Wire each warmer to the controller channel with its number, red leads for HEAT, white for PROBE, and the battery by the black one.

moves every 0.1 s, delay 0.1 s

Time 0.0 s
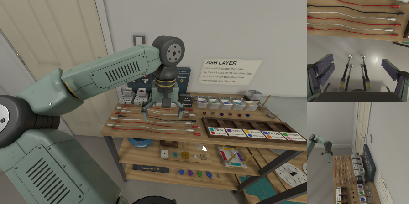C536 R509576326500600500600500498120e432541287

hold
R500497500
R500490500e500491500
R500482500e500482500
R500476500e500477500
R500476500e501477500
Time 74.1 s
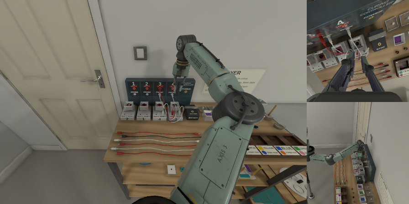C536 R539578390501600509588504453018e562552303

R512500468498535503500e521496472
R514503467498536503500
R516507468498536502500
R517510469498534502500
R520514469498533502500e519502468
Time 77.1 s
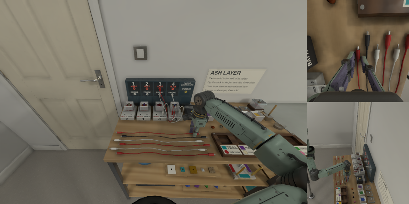C536 R562632351504600500496501400018e588575266

hold
hold
hold
hold
hold
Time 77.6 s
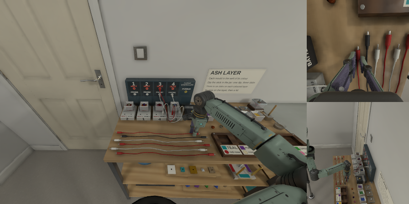C536 R562632351504600500496501400011e588575266

hold
R500487500
R499472502
R497456506500498500500e495477508
R495450510499494500500e493474512
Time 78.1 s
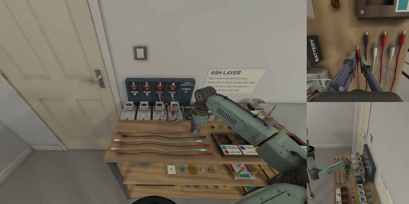C536 R561621352504600500497500400010e587570267

R493449515500487501500e491476517
R490451520500481501500e489479521
R488456524500476500500e486481527
R487463526500473500500e485485528
R487470528500472500500e484489529
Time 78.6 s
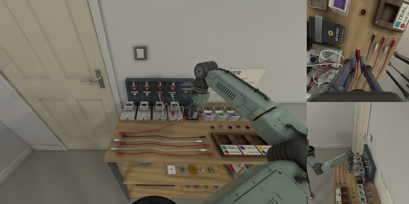C536 R555596364502600501537500407010e581559279

R486474530501471500500e482491531
R484478532501469499500e480492532
R485482532501469499500e479492530
R485485533501469499500
R484489534502469500500
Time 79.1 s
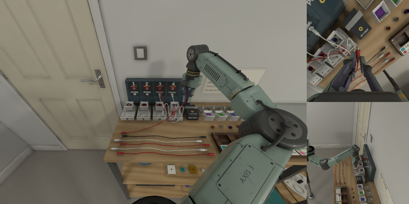C536 R548586379502600503577500436010e570555296

R484493534502469499500
R484497535501470499500
R484501537501470499500
R484506539502471499500e468501528
R486513537502478499500e470503524
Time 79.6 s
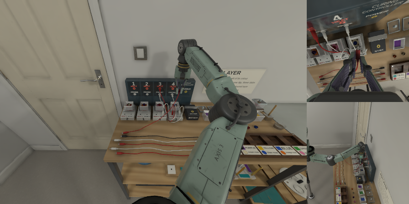C536 R539585398500600505599501486010e554555312

R489518533502487499500
R493520524502494499500
R497517515
R500510507501500500500
R500504502
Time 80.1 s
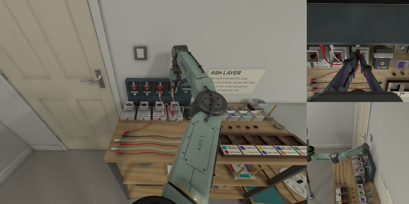C536 R536593409500600506600500498010e545559320

hold
hold
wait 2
R500500502500498500500
R500501504501497500500
R500501505
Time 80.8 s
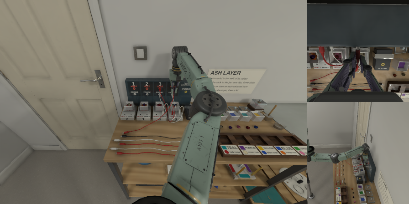C536 R536593410500600507600500500010e545559320

R501500504
R500499504
R500500504
R500500505
R500500506
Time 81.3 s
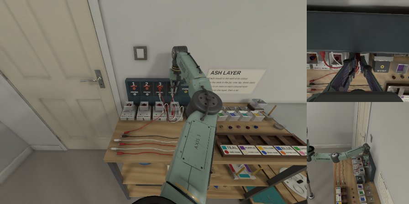C536 R536593412500600507600500501010e542559322

R500500508
R500500509
R500501509
R500501508
hold
